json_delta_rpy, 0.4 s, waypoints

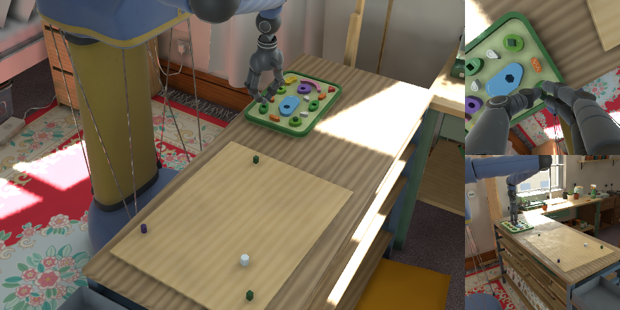R 526 62 81, 0 -1 -100, -49 -87 1, 2, tips 0 -13 176, 15 8 176, -15 14 178. Base. Camera 1455 -1329 1185, -47 62 -63, 79 61 1

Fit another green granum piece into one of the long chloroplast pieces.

{"arm": {"position": {"x": -6.6, "y": 13.9, "z": -12.0}, "rotation": {"roll": 0.5, "pitch": 0.4, "yaw": 0.2}, "grip": 0.00, "thumb": {"thumb_x": 0.0, "thumb_y": 4.1, "thumb_z": -1.6}, "index": {"index_x": 0.0, "index_y": 0.1, "index_z": 0.0}, "middle": {"middle_x": 0.0, "middle_y": -6.3, "middle_z": -2.1}}}
